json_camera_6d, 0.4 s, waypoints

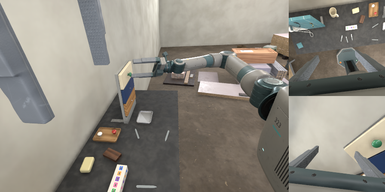R -56 -150 855, -98 9 -18, -13 41 90, 128. L -80 -26 185, 8 85 51, 16 -52 84, 128. Base. Camera 691, -8 -86 -51
{"right": {"position": [-0.056, -0.150, 0.855], "rotation": [-0.159, -0.906, 0.392, -0.129, 0.412, 0.902], "gripper": 0.128}, "left": {"position": [-0.080, -0.026, 0.185], "rotation": [-0.984, -0.013, 0.178, 0.158, -0.518, 0.840], "gripper": 0.128}, "base": [0.000, 0.000, 0.000]}

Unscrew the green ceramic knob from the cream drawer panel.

{"right": {"position": [0.000, -0.151, 0.981], "rotation": [0.130, -0.781, 0.610, 0.133, 0.624, 0.770], "gripper": 0.128}, "left": {"position": [-0.080, -0.026, 0.185], "rotation": [-0.984, -0.014, 0.177, 0.158, -0.519, 0.840], "gripper": 0.128}, "base": [0.000, 0.000, -0.001]}
